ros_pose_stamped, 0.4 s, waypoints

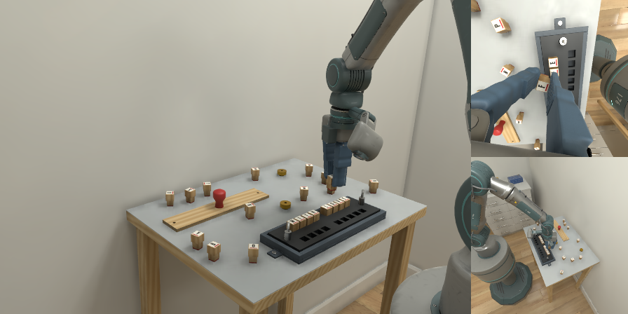R 432 -247 91, -1 0 -100, -87 49 1, 19. Camera -35 643 494, 63 -70 -34, -74 -67 2
pose: {position: {x: 0.4319, y: -0.2473, z: 0.0914}, orientation: {x: 0.506, y: -0.863, z: -0.004, w: 0.003}}
gripper: {position: 0.0185}

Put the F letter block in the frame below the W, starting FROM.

pose: {position: {x: 0.3945, y: -0.0952, z: 0.0842}, orientation: {x: 0.644, y: -0.765, z: -0.011, w: 0.007}}
gripper: {position: 0.0000}
